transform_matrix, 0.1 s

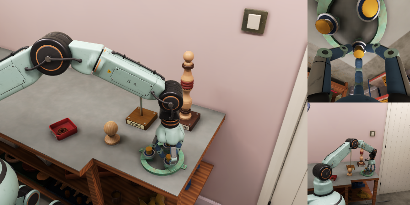R 281 -569 782, 0 0 -100, 14 -99 0, 33, tips 0 -24 146, 21 12 146, -21 12 146. Base. Camera -357 -837 1496, 73 37 -57, 44 -90 -2
matrix: 0.990 0.138 -0.002 0.281 0.138 -0.990 0.001 -0.569 -0.001 -0.001 -1.000 0.782; gripper: 0.033; thumb: 0.000 -0.024 0.146; index: 0.021 0.012 0.146; middle: -0.021 0.012 0.146
base: 0.000 0.000 0.000

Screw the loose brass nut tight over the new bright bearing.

matrix: 0.814 0.581 -0.002 0.281 0.581 -0.814 0.000 -0.569 -0.001 -0.001 -1.000 0.782; index: 0.022 0.012 0.147
